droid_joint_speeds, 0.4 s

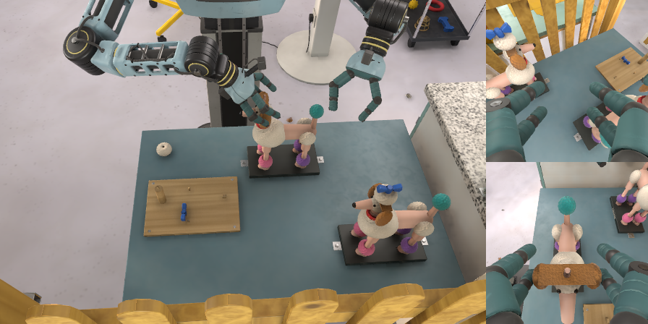R joints 60 30 -69 112 80 -61 72, 396 85 256, -1 70 -72, 100 1 0, 74, tips 19 -45 131, 19 45 131, -19 47 131, -19 -48 131. L joints 1 48 13 134 63 -80 90, 473 261 310, 63 -36 -69, -50 -87 0, 54, tips 19 35 131, 19 -35 131, -19 -35 131, -19 35 131. Torso joints 742. Base. Camera 1073 -6 981, -57 2 -82, 4 100 0

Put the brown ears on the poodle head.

[-0.04, 0.00, -0.02, -0.02, -0.03, 0.03, -0.03, 0.22, 0.000, -0.024, 0.000, 0.000, 0.024, 0.000, 0.000, 0.020, 0.011, 0.000, -0.019, 0.015, 0.00, 0.00, 0.00, 0.00, 0.00, 0.00, 0.00, 0.52, 0.000, 0.000, 0.000, 0.000, 0.000, 0.000, 0.000, 0.000, 0.000, 0.000, 0.000, 0.000, 0.000, 0.000, 0.000, 0.000]
